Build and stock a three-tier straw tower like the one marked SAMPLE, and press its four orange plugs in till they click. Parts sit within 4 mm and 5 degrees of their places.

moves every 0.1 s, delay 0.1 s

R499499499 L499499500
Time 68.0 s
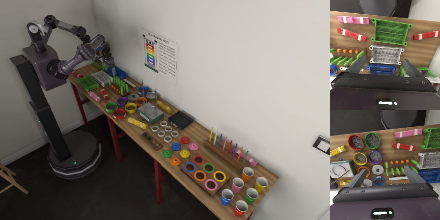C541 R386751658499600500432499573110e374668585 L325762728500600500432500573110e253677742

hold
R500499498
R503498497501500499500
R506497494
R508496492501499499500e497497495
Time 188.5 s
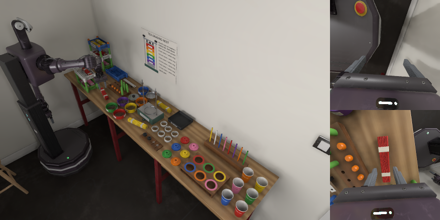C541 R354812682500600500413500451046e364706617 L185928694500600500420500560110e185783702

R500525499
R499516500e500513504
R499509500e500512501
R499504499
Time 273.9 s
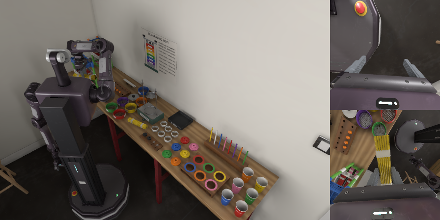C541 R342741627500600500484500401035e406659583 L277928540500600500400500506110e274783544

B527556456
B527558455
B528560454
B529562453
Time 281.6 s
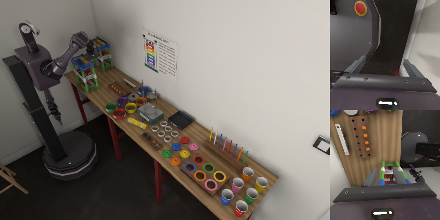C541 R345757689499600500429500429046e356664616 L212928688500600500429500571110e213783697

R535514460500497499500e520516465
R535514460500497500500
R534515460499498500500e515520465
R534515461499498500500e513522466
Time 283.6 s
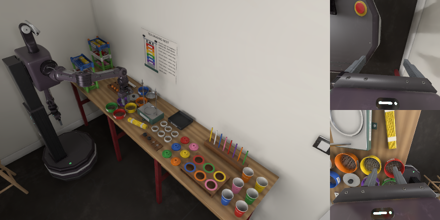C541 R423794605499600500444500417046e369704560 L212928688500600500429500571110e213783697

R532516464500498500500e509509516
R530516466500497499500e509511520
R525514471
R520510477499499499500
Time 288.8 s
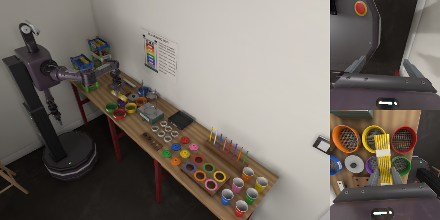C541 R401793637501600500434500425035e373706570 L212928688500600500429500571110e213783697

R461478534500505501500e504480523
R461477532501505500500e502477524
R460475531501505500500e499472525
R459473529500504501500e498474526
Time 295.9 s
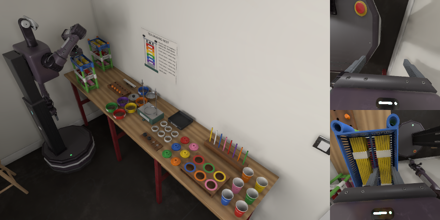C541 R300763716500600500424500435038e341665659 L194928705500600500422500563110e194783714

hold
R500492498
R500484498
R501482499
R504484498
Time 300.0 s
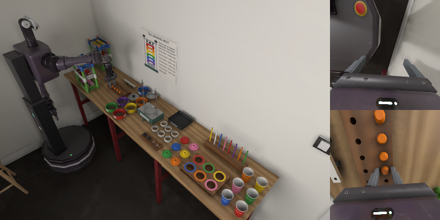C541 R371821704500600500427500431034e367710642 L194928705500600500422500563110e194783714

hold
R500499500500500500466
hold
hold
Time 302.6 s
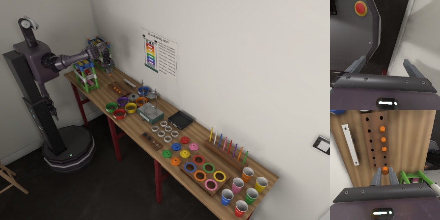C541 R370783705500600500427500431020e366692634 L194928705500600500422500563110e194783714

R473453507500501500500e484464506
R466457510e481463509
R460463512e481469512
R457468513500501500500e480472514
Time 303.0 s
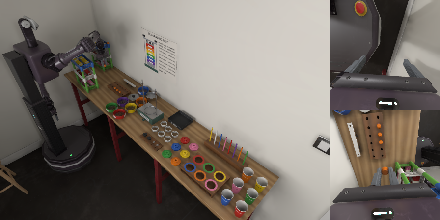C541 R359763708500600500427500432020e360676635 L194928706500600500422500563110e194783714

R454473514e481478516
R451477514e480480518
R449481515500501501500e478481519
R449484515e479485521
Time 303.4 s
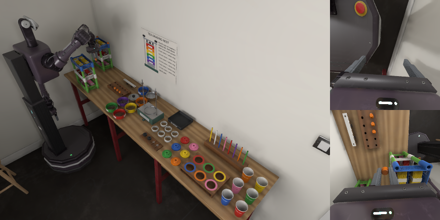C541 R339750714501600500426501433020e351666641 L194928705500600500422500563110e194783714

R449488515e482491523
R448490516500501500500e482495526
R448492516e480497528
R447494516e478497528
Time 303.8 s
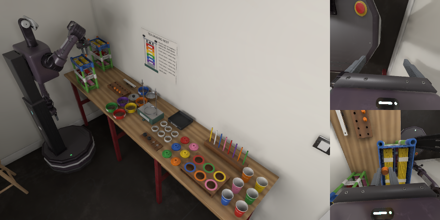C541 R317745721501600500425500434020e342661651 L194928705500600500422500563110e194783714

R447496516501501501500e476498528
R448498515e474500527
R453500513
R459501512500501500500
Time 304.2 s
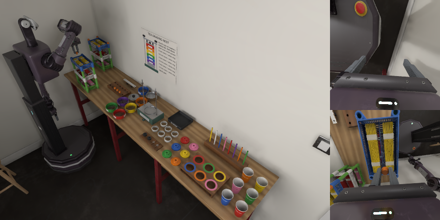C541 R293743728500600500424500435020e331660663 L194928705500600500422500563110e194783714

R468502509
R478504505
R489505502
R497505500
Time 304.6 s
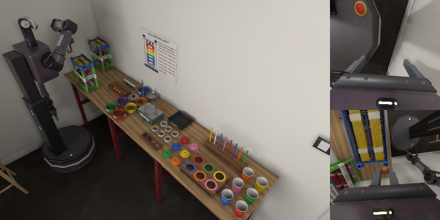C541 R278744733501600499424500435020e321661671 L194928706500600500422500563110e194783714

R500504498
hold
hold
hold
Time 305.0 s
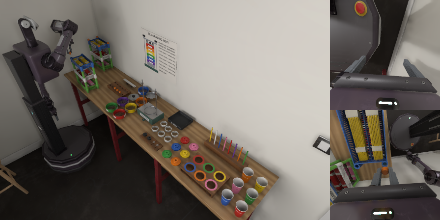C541 R278746733500600500424500436020e321662672 L194928706500600500422500563110e194783714

hold
hold
R501499498
hold
hold
R500500498
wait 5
R501506498
R502513497501500501500
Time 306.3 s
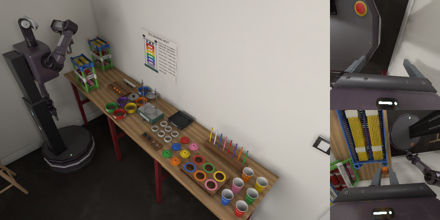C541 R278746733500600500424500435020e322662672 L194928705500600500422500563110e194783714

R502514498
R501511498
R500509498
R499509498
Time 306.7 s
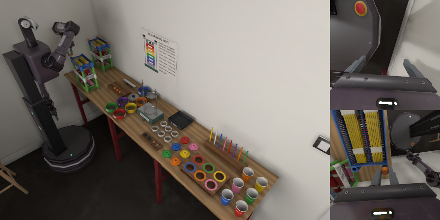C541 R278752733499600500424500436020e324665674 L194928705500600500422500563110e194783714

R500508499
R501508499
R500508498e498501502
R500508498
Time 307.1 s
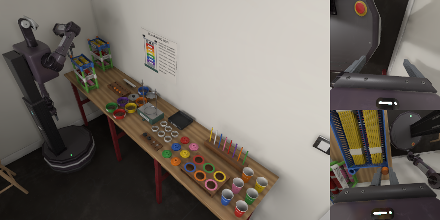C541 R278756733500600500424500436020e325667675 L194928705500600500422500563110e194783714

R500508498
R500511498
hold
R501510498
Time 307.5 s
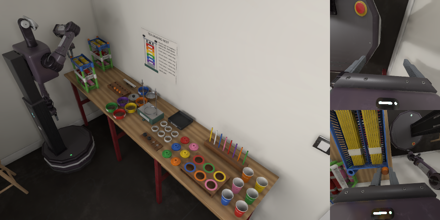C541 R278757733499600501423500436020e324667675 L194928705500600500422500563110e194783714

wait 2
R501507498
R501503498
R501500498
R500498498500500499510
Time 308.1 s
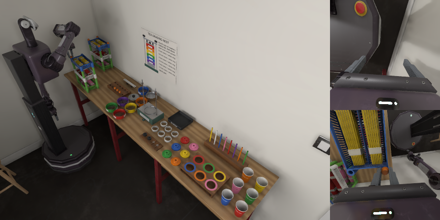C541 R278757733499600501423500436020e324667675 L194928705500600500422500563110e194783714

hold
R500498497
R500498497500500500500
hold
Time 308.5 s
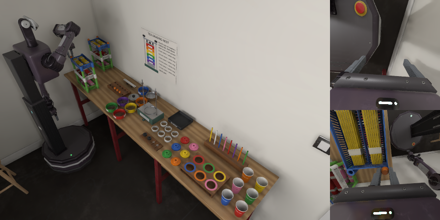C541 R278757733500600500423500436029e324666675 L194928706500600500422500563110e194783714

hold
R501498499
R500492499
R500485498
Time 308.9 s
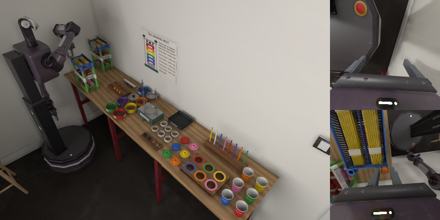C541 R278756732500600500424500436030e324666675 L194928706500600500422500563110e194783714

R501483497
R505485496
R518489492
R532493487500499500504
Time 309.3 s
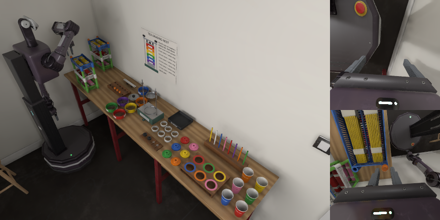C541 R279750732500600500424500436030e324664672 L194928705500600500422500563110e194783714

R544496483e525496475
R550498480500499500500e527496471
R552499478e527499470
R551501479e524501470
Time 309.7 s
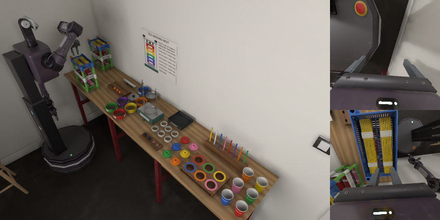C541 R297748726500600501424500435034e335662662 L194928706500600500422500563110e194783714

R551503479500499500500
R551504479
R551506479500499499500
R551508480500499499500e514505475
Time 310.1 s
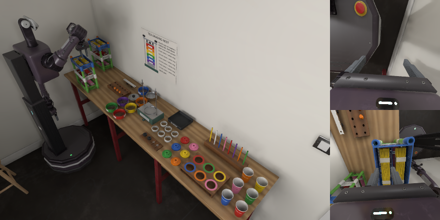C541 R319749718499600501425500434034e346663648 L194928705500600500422500563110e194783714

R551510480e512505477
R550512480500499500500e512508479
R549516480
R548519481500499499500
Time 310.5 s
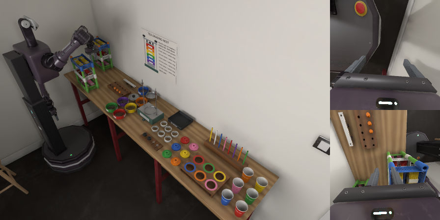C541 R342754710499600501426500433034e353666636 L194928705500600500422500563110e194783714

R546523482
R544526483
R540532484500499500500e513522494
R535537486e516529496
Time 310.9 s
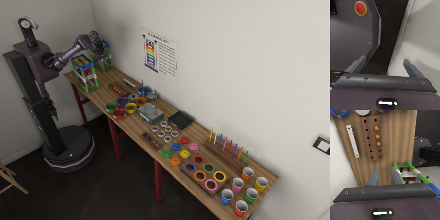C541 R363764702500600501427500432034e358673630 L194928705500600500422500563110e194783714

R530543488e516533499
R523547490500500499500e515536501
R514549494e513539503
R507548497e510537505
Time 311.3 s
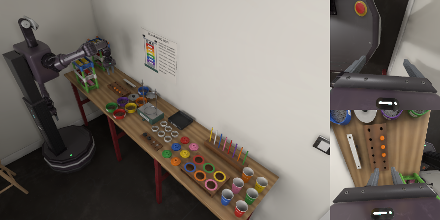C541 R377783697499600500428500431034e365687628 L194928705500600500422500563110e194783714

R502542499e507531506
R499533500
R498523499
R499513499
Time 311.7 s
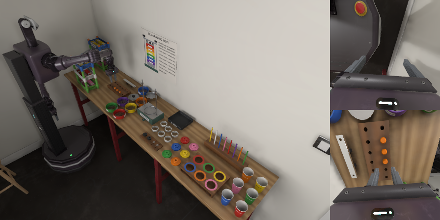C541 R379802697499600500427500431034e368700630 L194928705500600500422500563110e194783714

R499505500
hold
hold
hold
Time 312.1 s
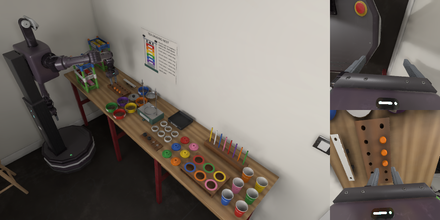C541 R379806697500600501428500431034e369702631 L194928705500600500422500563110e194783714

hold
hold
R498499501
hold
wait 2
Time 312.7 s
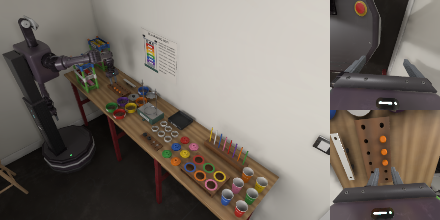C541 R378805697500600501428500431034e369702631 L194928705500600500422500563110e194783714

R499509499
R499520500
R499529500
R499532501
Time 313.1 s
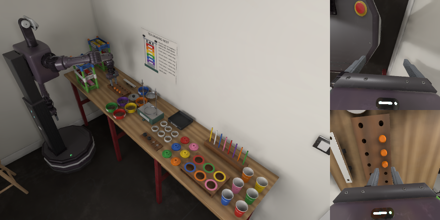C541 R378811697500600500427500431034e369704632 L194928705500600500422500563110e194783714

R499526500
R499515499e499513504
R499506499e500508501
Re500505500
